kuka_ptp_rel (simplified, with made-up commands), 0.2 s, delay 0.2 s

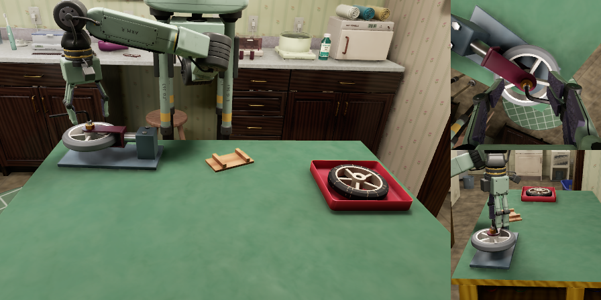R joints -12 112 76 88 68 104 -110, 644 -299 142, 0 1 -100, 49 -87 -1, 70. Torso joints 593. Base. Camera 1481 -32 486, -87 11 -48, 10 99 4

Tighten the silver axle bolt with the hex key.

PTP_REL {A1 -6.50, A2 -0.05, A3 -3.47, A4 8.78, A5 -2.62, A6 -0.82, A7 -3.70}
